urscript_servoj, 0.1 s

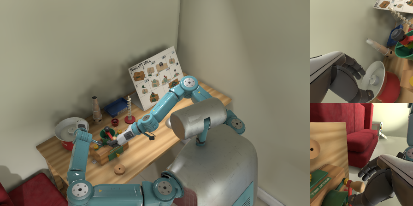R joints 122 8 -105 107 41 -45 19, 541 127 183, 76 5 -64, -6 100 0, 48, tips 15 16 125, 21 78 126, 4 78 125. L joints 117 56 -99 99 67 -35 17, 680 239 203, 44 0 -90, -74 57 -36, 40, tips 15 -19 124, 21 -74 125, 4 -74 125. Torso joints 172. Base. Camera -279 704 1290, 52 -55 -66, -71 -70 2
servoj([2.1271, 0.1463, -1.8248, 1.8699, 0.7125, -0.7817, 0.3262]) # right
rq_move(129) # right
set_thumb([0.015, 0.016, 0.125]) # right
set_index([0.021, 0.078, 0.126]) # right
set_middle([0.004, 0.078, 0.125]) # right
servoj([2.0348, 0.9841, -1.7291, 1.7289, 1.1697, -0.6067, 0.3044]) # left
rq_move(150) # left
set_thumb([0.015, -0.019, 0.124]) # left
set_index([0.021, -0.074, 0.125]) # left
set_middle([0.004, -0.074, 0.125]) # left
set_torso([0.172])
set_base([0.000, 0.000, 0.0000])

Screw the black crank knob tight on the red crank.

rq_move(155) # right
set_thumb([0.015, 0.022, 0.125]) # right
set_index([0.021, 0.073, 0.126]) # right
set_middle([0.004, 0.073, 0.125]) # right
rq_move(149) # left
set_base([0.000, 0.000, 0.0004])
